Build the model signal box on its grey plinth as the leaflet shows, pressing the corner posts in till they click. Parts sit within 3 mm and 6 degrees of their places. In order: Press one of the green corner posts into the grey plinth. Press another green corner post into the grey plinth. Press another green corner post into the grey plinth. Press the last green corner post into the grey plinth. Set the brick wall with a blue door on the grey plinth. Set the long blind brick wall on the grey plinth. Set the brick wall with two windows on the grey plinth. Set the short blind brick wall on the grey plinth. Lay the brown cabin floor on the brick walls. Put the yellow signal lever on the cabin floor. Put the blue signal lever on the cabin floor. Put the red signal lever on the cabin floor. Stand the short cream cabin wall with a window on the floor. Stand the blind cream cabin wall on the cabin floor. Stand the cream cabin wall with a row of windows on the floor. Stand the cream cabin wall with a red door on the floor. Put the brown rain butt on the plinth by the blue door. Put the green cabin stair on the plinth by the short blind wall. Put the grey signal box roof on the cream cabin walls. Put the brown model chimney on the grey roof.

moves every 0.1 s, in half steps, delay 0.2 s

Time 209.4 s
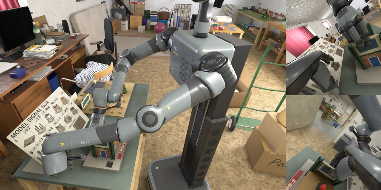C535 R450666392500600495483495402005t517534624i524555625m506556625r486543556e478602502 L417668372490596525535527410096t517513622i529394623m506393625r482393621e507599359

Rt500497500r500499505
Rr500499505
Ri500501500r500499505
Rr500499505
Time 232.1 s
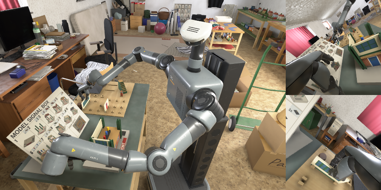C535 R393687511500600500401500512002t517537624i524554625m506556624r487540566e496613547 L417668372490596525535527410096t517513622i529394623m506393625r482393621e514638345

R500482500r500500497
R500480500r500500497
R500482500
Rr500500497e500490500
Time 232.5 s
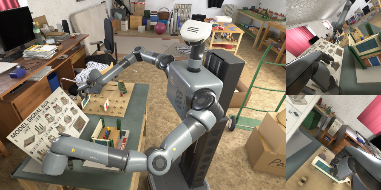C535 R393685511499600500401499512001t517538624i524555625m506556624r487540562e496612548 L417668372490596525535527410096t517513622i529394623m506393625r482393621e514638345

hold
hold
Rr500501499
R502494499
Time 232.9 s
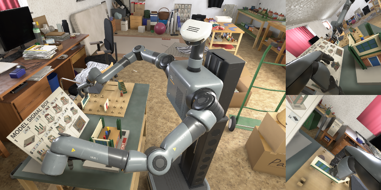C535 R393683511499600500401499512001t517538624i524555625m506556624r487540558e496611548 L417668371490596525535527410096t517513622i529394623m506393625r482393621e514638345

R505474496
R508450488r500501499
R522436468
R538430447
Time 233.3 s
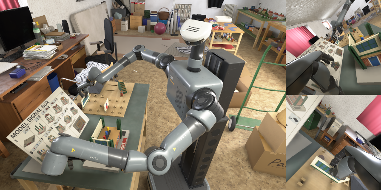C535 R394680510499600500401499513001t517538624i524555625m506556624r487541558e497608549 L417668372490596525535527410096t517513622i529394623m506393625r482393621e514638345

R548436433500502500500
R551444426
R554452420
R553454418502502499500e491484493
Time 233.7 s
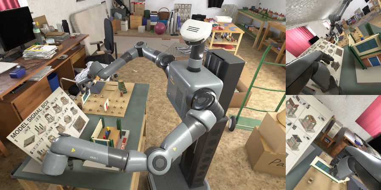C535 R402666498499600500401499513001t516538624i524555625m506556624r487542557e499603550 L417668372490596525535527410096t517513622i529394623m506393625r482393621e514638345

R556460420
R557462417
R559464416
R559466416500502500500
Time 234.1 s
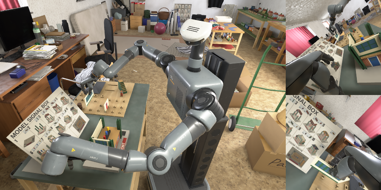C535 R414656481498600501401498514001t516538624i524555625m506556624r487542557e496601548 L417668371490596525535527410096t517513622i529394623m506393625r482393621e514638345

R558470415
R556472415e460500461
R558474415e458496456
R560474414
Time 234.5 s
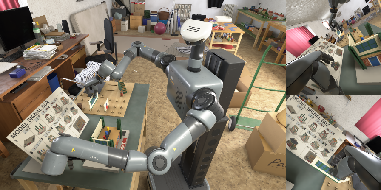C535 R427649462498600501401498515001t516538624i524555625m506556624r487542557e489602541 L417668372490596525535527410096t517513622i529394623m506393625r482393621e514638345

R559476416500502500500
R558478415
R560482414
R560484414499500498500e461494417
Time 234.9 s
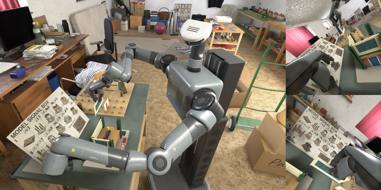C535 R440644444497600501401497516001t516538624i524555625m506556624r487542557e479603527 L417668372490596525535527410096t517513622i529394623m506393625r482393621e514638345

R560488414e469466416
R562492413500502500500e477442408
R560500414e487430407
R556508420e497432412
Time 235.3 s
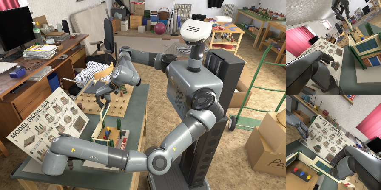C535 R453641424498600500401498517001t516538624i524555625m506556624r487542557e471597508 L417668372490596525535527410096t517513622i529394623m506393625r482393621e514638345

R541520444e504450435
R522528468e504470460
R508518488e503486484
hold
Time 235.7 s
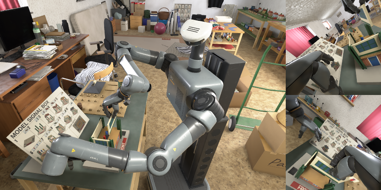C535 R463644410497600501402497518001t516538624i524555625m506556624r487542557e472585493 L417668371490596525535527410096t517513622i529394623m506393625r482393621e514638345

hold
hold
R502502499
R503504501
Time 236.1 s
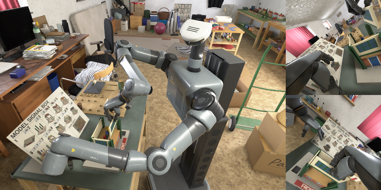C535 R464645409498600500402498518001t516538624i524555625m506556624r487542557e472585493 L417668372490596525535527410096t517513622i529394623m506393625r482393621e514638345

R501506502499500503500
R501508502
R502512499
R502514499
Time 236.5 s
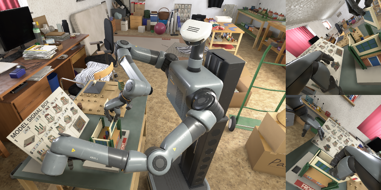C535 R464647409497600500402497518001t516538624i524555625m506556624r487542557e472586493 L417668372490596525535527410096t517513622i529394623m506393625r482393621e514638345

R500514500
R500514500
hold
hold
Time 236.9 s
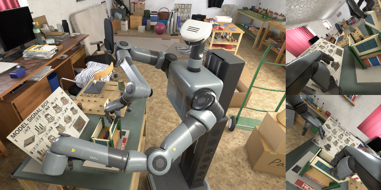C535 R464650409497600500402497518001t516538624i524555625m506556624r487542557e471587492 L417668371490596525535527410096t517513622i529394623m506393625r482393621e514638345

hold
R500522500
R500546500
R500556500
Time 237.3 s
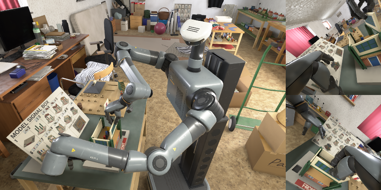C535 R464652409497600500402497518001t516538624i524555625m506556624r487542557e471588492 L417668371490596525535527410096t517513622i529394623m506393625r482393621e514638345

R500554500
R500544500e497516492
R500530500
R500514500
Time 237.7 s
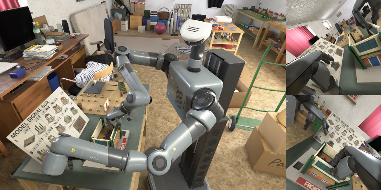C535 R464664409497600500402497518001t516538624i524555625m506556624r487542557e470594490 L417668372490596525535527410096t517513622i529394623m506393625r482393621e514638345

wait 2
Rt501504499i500497499m500499500
Rt499500500i500499500m500499500
Rt500499500i500501500m500501500
Rt500498500i500502500m500502500
Rt500498500i500503500m500503500
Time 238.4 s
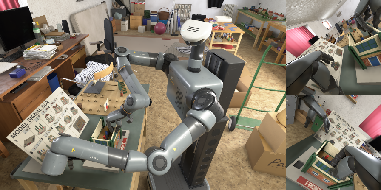C535 R464665409497600500402497518003t516536624i524555626m506556625r487542557e470594490 L417668371490596525535527410096t517513622i529394623m506393625r482393621e514638345

Rt500497500i500503500m500503500
Rt500495500i501507500m500505500r500499504
Rm500503500r500499505
Rt501498499i500503499m500502500r500498506
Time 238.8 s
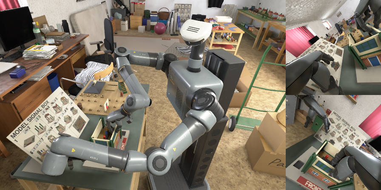C535 R464665409497600500402497518011t516533624i525560625m506560625r487541558e470594490 L417668371490596525535527410096t517513622i529394623m506393625r482393621e514638345

Rr500499506
hold
hold
hold
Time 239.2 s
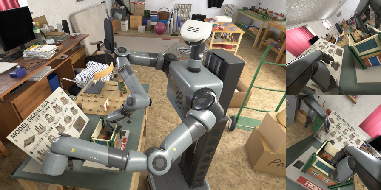C535 R464665409497600500402497518015t517531623i525563624m506562625r487540565e470594490 L417668371490596525535527410096t517513622i529394623m506393625r482393621e514638345

hold
R503476501t500497500i500503500m500503500r500500501
R501454502
R491450510i500502500
R479460525
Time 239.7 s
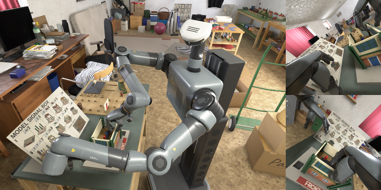C535 R464660409497600500402497517019t517529623i525565624m506564625r487540567e470592491 L417668371490596525535527410096t517513622i529394623m506393625r482393621e514638345

R463476550e509482559
R448492573e514488582
R442502585499498498500e521494592
R444510591
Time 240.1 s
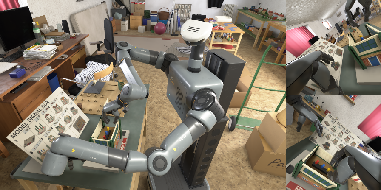C535 R456655419497600500402497517020t517528623i525565624m506565625r487540567e472589504 L417668371490596525535527410096t517513622i529394623m506393625r482393621e514638345

R449516592502498499500
R453522592
R456524593500498500500
R461526596e550504577
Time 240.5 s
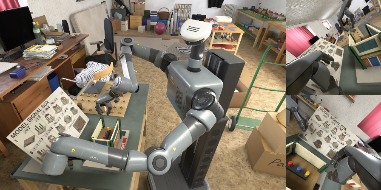C535 R445658439498600500401498516020t517528623i525565624m506565625r487540567e479590524 L417668372490596525535527410096t517513622i529394623m506393625r482393621e514638345

R466528598500498500500e554500572
R470528597
R476532596
R481534599500498500500
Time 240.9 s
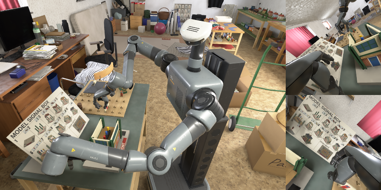C535 R437664460498600500401498514020t517528623i525565624m506565625r487540567e490591540 L417668372490596525535527410096t517513622i529394623m506393625r482393621e514638345

R486536599
R492538599
R499540596499498498500
R504542590
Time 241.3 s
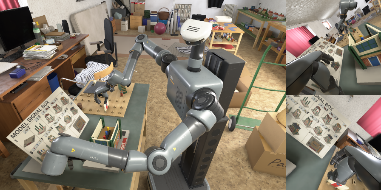C535 R434672482498600500401499513020t517528623i525565624m506565625r487540567e504592552 L417668372490596525535527410096t517513622i529394623m506393625r482393621e514638345

R505536571
R507528547
R504516522
hold
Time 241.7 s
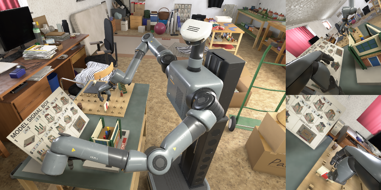C535 R435680498499600499401500512020t517528623i525565624m506565625r487540567e514592556 L417668372490596525535527410096t517513622i529394623m506393625r482393621e514638345

hold
hold
R500498500
hold
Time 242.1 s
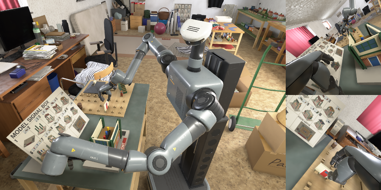C535 R435681499499600499401500512021t517528623i525565624m506565625r487540567e514592557 L417668372490596525535527410096t517513622i529394623m506393625r482393621e514638345

R498506501502500499500
R496520501
R498530501
R499530503
R501522502
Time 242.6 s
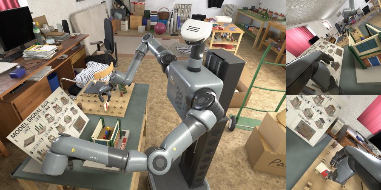C535 R434684499500600500401500512021t517528623i525565624m506565625r487540567e512593556 L417668371490596525535527410096t517513622i529394623m506393625r482393621e514638345

hold
hold
hold
Rt500504500i500496500m500495500
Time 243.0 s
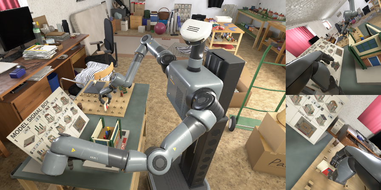C535 R435687499500600500401500512021t517528623i525565624m506565625r487540567e511594556 L417668371490596525535527410096t517513622i529394623m506393625r482393621e514638345

hold
Rt500504500i500496500m500495500
Rt500503500i500495500m500495500
Rt500503500m500495500
Rt500503500i500495500m500495500
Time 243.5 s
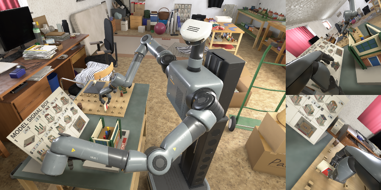C535 R435687499500600500401500512012t517532623i525561625m506560625r487540567e511594556 L417668372490596525535527410096t517513622i529394623m506393625r482393621e514638345

Rt500503500i500495500m500494500
Rt500503501i500495500
Rt500501500i500499500m500499499
Rt501505498i500499499m500498498r500501498
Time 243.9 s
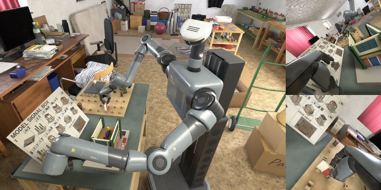C535 R435687499500600500401500512003t517535623i524555625m506554625r487540567e511594556 L417668372490596525535527410096t517513622i529394623m506393625r482393621e514638345

Rt501508497i500498499m500497498r500500497
Rr500500497
R500496500i500496499m500495498r500500497
R500486500r500500497
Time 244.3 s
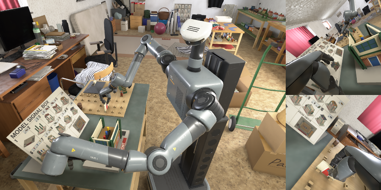C535 R435687499500600500401500512002t517536623i524555625m506554625r487540565e511594556 L417668372490596525535527410096t517513622i529394623m506393625r482393621e514638345

R500480500r500500497
R502482499500502500500t501507498r500500497
R501486497
Rr500501497
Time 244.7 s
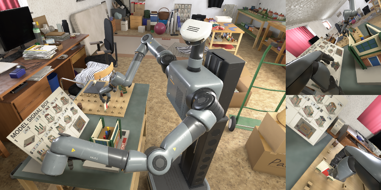C535 R434684499500600500401500513001t517536623i524554625m506553625r487540561e512593556 L417668372490596525535527410096t517513622i529394623m506393625r482393621e514638345

hold
hold
R502478499500494500500m500497499r500501499
R502454495501486502500
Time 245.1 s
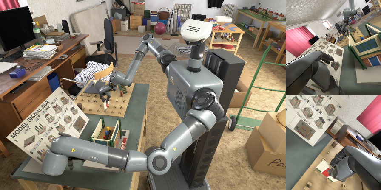C535 R435683499500600500401500513001t517536623i524554625m506553624r487541558e512593556 L417668372490596525535527410096t517513622i529394623m506393625r482393621e514638345

R506440481501478502500
R511438466500470500500
R514442457500464500500
R512448453500464500500
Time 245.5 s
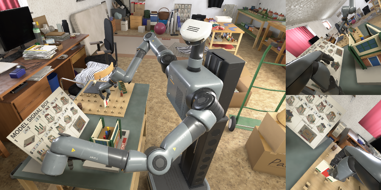C535 R435673496499600500400499500001t517536623i524554625m506553625r487542557e518589557 L417668372490596525535527410096t517513622i529394623m506393625r482393621e514638345

R514456452500464500500
R515462449500464500500
R515464449500464500500
R515468448499464498500
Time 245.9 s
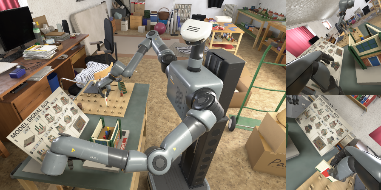C535 R438663486498600500404499473001t517536623i524554625m506553625r487542557e520587557 L417668372490596525535527410096t517513622i529394623m506393625r482393621e514638345

R515470448500464500500
R515472448500464500500
R515474449498464501500
R515474448498464501500
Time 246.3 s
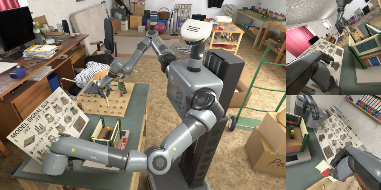C535 R442656474498600500415499447001t517536623i524554625m506553625r487542557e517586556 L417668372490596525535527410096t517513622i529394623m506393625r482393621e514638345

R517476447499464498500e473488484
R516476445499464498500e470486481
R516478445498464501500e469488480
R516480445498464501500
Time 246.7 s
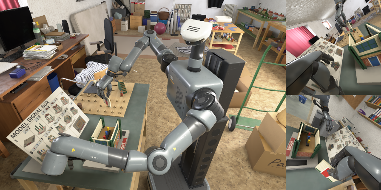C535 R445650462499600499433498426001t517536623i524554625m506553625r487542557e511584553 L417668372490596525535527410096t517513622i529394623m506393625r482393621e514638345

R516480445500466500500
R517482442500466500500
R518482438499464498500
R519486435499464498500
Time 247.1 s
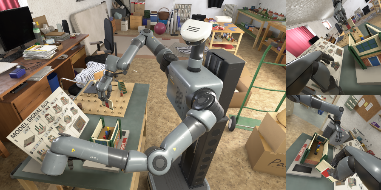C535 R449646450499600498455498411001t517536623i524554625m506553625r487542557e503582548 L417668372490596525535527410096t517513622i529394623m506393625r482393621e514638345

R520490433498464501500
R520496433498466501500t500507498r500501499
R517506447497474499500
R509514467499482498500e475500473
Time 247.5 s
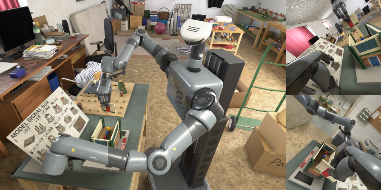C535 R453643435500600498482498402001t517536623i524554625m506553625r487542557e492582539 L417668371490596525535527410096t517513622i529394623m506393625r482393621e514638345

R505510485
R503502497498498501500
hold
hold
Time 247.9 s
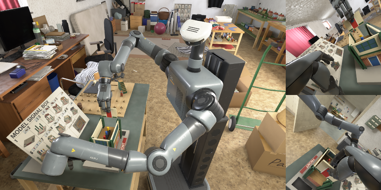C535 R455645429501600497493497400001t517536623i524554625m506553625r486543556e489582535 L417668371490596525535527410096t517513622i529394623m506393625r482393621e514638345

R501502502498500501500
R499506503496500501500
R499508503496500501500
R501510502496500501500
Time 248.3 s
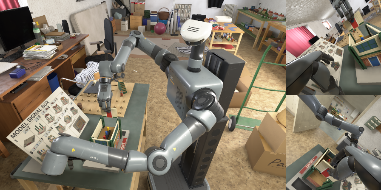C535 R455646429500600496493496400001t517536623i524554625m506553625r486543556e489583536 L417668371490596525535527410096t517513622i529394623m506393625r482393621e514638345

R501512502
R500514500
R500516500
R500514500
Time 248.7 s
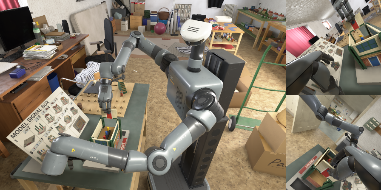C535 R455648430499600494493494400001t517536623i524554625m506553625r486543556e489584536 L417668372490596525535527410096t517513622i529394623m506393625r482393621e514638345

R500508500
hold
hold
hold
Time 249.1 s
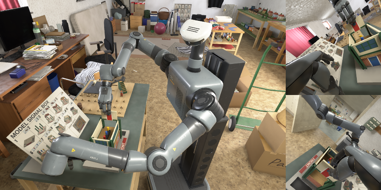C535 R455651429499600494493494400001t517536623i524554625m506553625r486543556e489584536 L417668372490596525535527410096t517513622i529394623m506393625r482393621e514638345

R502522499
R500546500
R500556500
R500556500
R500544500
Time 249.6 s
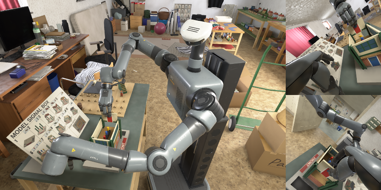C535 R455657429500600494493494400001t517536623i524554625m506553625r486543556e487587535 L417668371490596525535527410096t517513622i529394623m506393625r482393621e514638345

R501528502
R501512502e500496500
hold
R500502500
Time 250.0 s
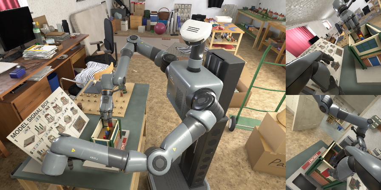C535 R455665429500600494493494400001t517536623i524554625m506553625r486543556e486589535 L417668371490596525535527410096t517513622i529394623m506393625r482393621e514638345

hold
Rt500505499i500497499m500497499
Rt500502500i500499500m500499500
Rt500499500i500501500m500501500
Rt500499500i500501500m500502500
Rt500498500i500502500m500502500
Rt500498500i500503500m500503500
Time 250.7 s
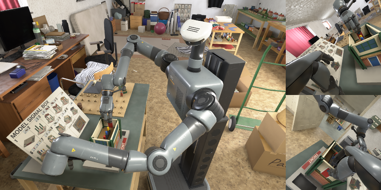C535 R455665429499600494493494400003t517535624i524555625m506554625r486543556e486589534 L417668371490596525535527410096t517513622i529394623m506393625r482393621e514638345

Rt500495500i501507500m500507500r500499502
Rt500496500m500507500r500499505
Rt500499500r500499505
Rr500499505
